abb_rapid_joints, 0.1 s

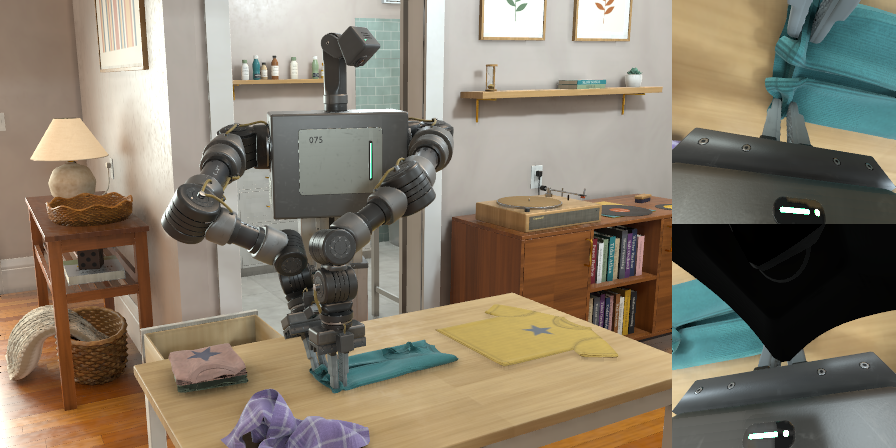R joints 76 20 -120 118 -49 -59 -25, 454 -102 819, 52 18 -83, 33 -94 0, 9. L joints 81 -20 -121 49 -63 9 3, 541 -71 817, 4 1 -100, -33 94 0, 9. Torso joints 781. Base. Camera 1910 -262 1445, -97 13 -21, 14 99 -1
T_ROB_R: MoveAbsJ [76.1,19.9,-120.2,117.9,-48.7,-59.1,-25.4], vmax, fine, tool0;
T_ROB_R: g_MoveTo 9.3;
T_ROB_L: MoveAbsJ [81.2,-19.9,-121.0,48.6,-63.0,8.9,2.8], vmax, fine, tool0;
T_ROB_L: g_MoveTo 9.5;
Set_torso [780.8];
Set_base [0.0,0.0,0.0];

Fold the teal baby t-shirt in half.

T_ROB_R: MoveAbsJ [75.9,19.6,-120.0,117.4,-48.3,-58.5,-25.6], vmax, fine, tool0;
T_ROB_R: g_MoveTo 6.8;
T_ROB_L: MoveAbsJ [80.9,-19.8,-121.2,48.5,-63.1,9.1,2.5], vmax, fine, tool0;
T_ROB_L: g_MoveTo 7.0;
Set_base [0.1,0.0,0.0];
